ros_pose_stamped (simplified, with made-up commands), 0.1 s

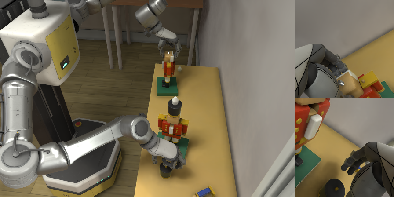R 647 -343 87, 0 1 -100, 100 1 0, 67, tips 12 9 135, 26 92 136, 7 92 136, -11 44 71. L 571 172 214, 2 0 -100, -97 -24 -2, 37, tips 14 -25 134, 26 -77 135, 7 -78 135, -11 -46 60. Base. Camera 689 -835 899, -16 70 -70, 98 21 -1
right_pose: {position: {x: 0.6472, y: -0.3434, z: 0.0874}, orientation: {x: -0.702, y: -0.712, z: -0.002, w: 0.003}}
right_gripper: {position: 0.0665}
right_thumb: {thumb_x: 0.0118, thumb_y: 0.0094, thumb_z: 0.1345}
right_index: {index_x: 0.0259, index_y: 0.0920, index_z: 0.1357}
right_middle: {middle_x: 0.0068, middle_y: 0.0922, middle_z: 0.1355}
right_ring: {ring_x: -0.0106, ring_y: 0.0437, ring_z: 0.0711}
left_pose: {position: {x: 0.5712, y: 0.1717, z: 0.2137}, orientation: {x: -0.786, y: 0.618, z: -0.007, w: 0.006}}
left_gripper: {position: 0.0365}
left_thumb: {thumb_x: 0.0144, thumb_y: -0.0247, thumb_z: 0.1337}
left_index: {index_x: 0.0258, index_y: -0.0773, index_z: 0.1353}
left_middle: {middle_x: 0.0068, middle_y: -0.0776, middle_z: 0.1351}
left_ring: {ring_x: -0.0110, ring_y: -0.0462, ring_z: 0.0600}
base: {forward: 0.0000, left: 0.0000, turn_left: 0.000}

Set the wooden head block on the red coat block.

right_pose: {position: {x: 0.6471, y: -0.3435, z: 0.0875}, orientation: {x: -0.702, y: -0.712, z: -0.002, w: 0.003}}
right_gripper: {position: 0.0666}
right_thumb: {thumb_x: 0.0116, thumb_y: 0.0094, thumb_z: 0.1345}
right_index: {index_x: 0.0258, index_y: 0.0921, index_z: 0.1357}
right_middle: {middle_x: 0.0068, middle_y: 0.0923, middle_z: 0.1356}
right_ring: {ring_x: -0.0106, ring_y: 0.0438, ring_z: 0.0710}
left_pose: {position: {x: 0.5714, y: 0.1720, z: 0.2053}, orientation: {x: -0.786, y: 0.618, z: -0.007, w: 0.006}}
left_gripper: {position: 0.0217}
left_thumb: {thumb_x: 0.0163, thumb_y: -0.0667, thumb_z: 0.1167}
left_index: {index_x: 0.0231, index_y: -0.0542, index_z: 0.1284}
left_middle: {middle_x: 0.0059, middle_y: -0.0567, middle_z: 0.1272}
left_ring: {ring_x: -0.0109, ring_y: -0.0461, ring_z: 0.0603}
